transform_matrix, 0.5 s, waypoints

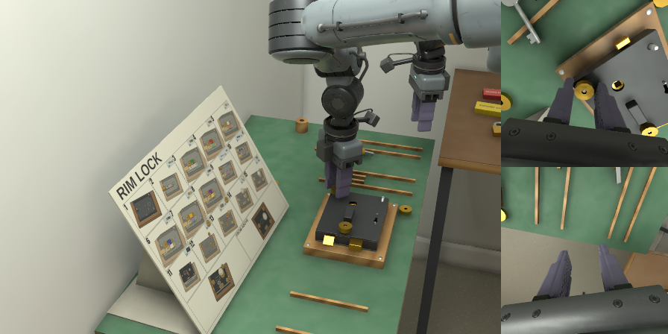R 188 -306 132, 0 0 -100, 38 -93 0, 40. L 330 -92 63, 0 0 -100, -70 72 0, 31. Base. Camera 124 1078 826, 27 -81 -52, -95 -31 -2
right matrix: 0.927 0.376 0.000 0.188 0.376 -0.927 0.003 -0.306 0.001 -0.003 -1.000 0.132; gripper: 0.040
left matrix: -0.716 -0.699 0.002 0.330 -0.699 0.716 0.001 -0.092 -0.001 -0.001 -1.000 0.063; gripper: 0.031
base: 0.000 0.000 0.000

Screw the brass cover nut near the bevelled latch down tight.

left matrix: -0.831 -0.556 0.002 0.330 -0.556 0.831 -0.001 -0.092 -0.002 -0.002 -1.000 0.063; gripper: 0.000
